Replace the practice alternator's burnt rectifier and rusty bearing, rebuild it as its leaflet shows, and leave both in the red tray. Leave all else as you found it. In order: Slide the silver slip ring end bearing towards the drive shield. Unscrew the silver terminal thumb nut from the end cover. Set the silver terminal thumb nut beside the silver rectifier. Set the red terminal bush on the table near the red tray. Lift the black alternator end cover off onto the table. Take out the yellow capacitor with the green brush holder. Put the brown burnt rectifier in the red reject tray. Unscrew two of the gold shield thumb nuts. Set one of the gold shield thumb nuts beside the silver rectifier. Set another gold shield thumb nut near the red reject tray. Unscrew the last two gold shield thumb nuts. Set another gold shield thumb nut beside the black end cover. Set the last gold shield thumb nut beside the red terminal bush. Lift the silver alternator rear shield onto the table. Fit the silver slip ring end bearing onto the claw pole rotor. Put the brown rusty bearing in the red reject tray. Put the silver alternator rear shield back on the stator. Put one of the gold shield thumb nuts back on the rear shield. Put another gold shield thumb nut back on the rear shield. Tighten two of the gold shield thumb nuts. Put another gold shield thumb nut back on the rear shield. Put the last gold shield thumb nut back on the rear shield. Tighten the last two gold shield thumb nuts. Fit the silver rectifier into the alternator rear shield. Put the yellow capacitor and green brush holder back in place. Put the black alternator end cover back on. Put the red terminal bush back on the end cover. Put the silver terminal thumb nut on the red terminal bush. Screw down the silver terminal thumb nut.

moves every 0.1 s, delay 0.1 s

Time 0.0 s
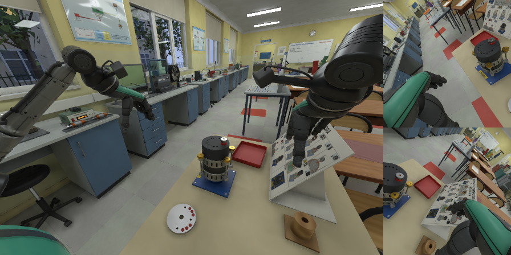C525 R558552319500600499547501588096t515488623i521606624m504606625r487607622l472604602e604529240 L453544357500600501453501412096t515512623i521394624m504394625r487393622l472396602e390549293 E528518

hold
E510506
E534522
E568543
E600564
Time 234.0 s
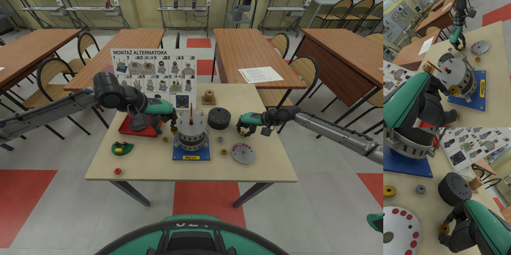C551 R560635346500600500429500571009t516530624i516563625m507545563r490543556l478542551e615563259 L479595325500600499422500437018t515478625i515434625m506456574r490459566l479461559e387556269 E500548

L502498475i499495500
L492499486
L493499501i500501500
L494500508i501503500
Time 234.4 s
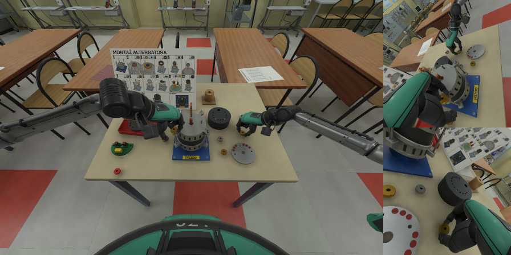C551 R560634346500600500429500571009t516530624i516563625m507545563r490543556l478542551e614563260 L483595319500600500423500436022t515478625i514426625m506456574r490459566l479461559e386556269 E500548

L494500510i501505500
L492500509i500506499
L490500506i499507499
L488501503i499509499
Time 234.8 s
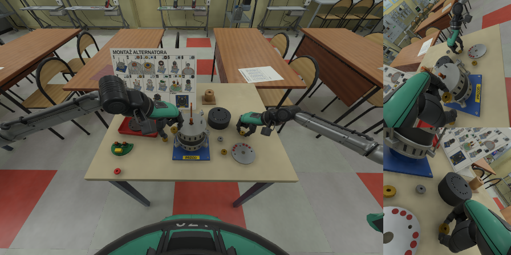C551 R560635346500600500429500570009t516530624i516563625m507545563r490543556l478542551e615563259 L481595321500600500423500437023t515478625i515423626m506456574r490459566l479461559e386556269 E500548

L487501500i500511498
L489500496i501513498
L493500493i502514498
L495500503i502512498
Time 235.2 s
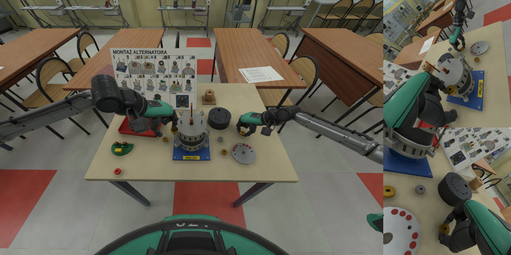C551 R560635346500600500429500571009t516530624i516563625m507545563r490543556l478542551e615563259 L477595322500600500423500436023t515478625i514425625m506456574r490459566l479461559e384554266 E500548

L500500513i502508499
L516500509i500499501
L530500497i499494502
L524499494i499493501
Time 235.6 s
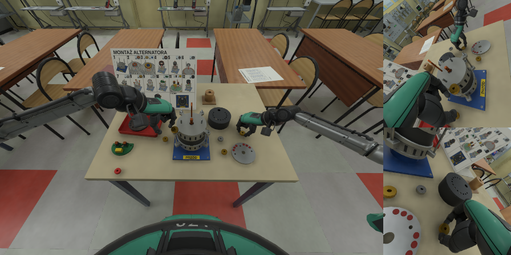C551 R560634346500600500429500571009t516530624i516563625m507545563r490543556l478542551e615563259 L478595325500600500423500436017t515478625i516435624m506456574r490459566l479461559e386555269 E500548

Li500496500
L502499498
Li500499500
hold
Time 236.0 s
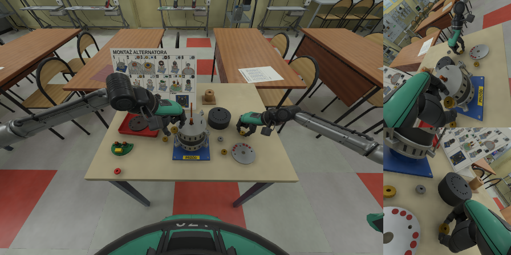C551 R560635346500600500429500571009t516530624i516563625m507545563r490543556l478542551e615563259 L484595323500600500423500436021t515478625i515428625m506456574r490459566l479461559e389557272 E500548

hold
hold
R500500501 L499500501
hold
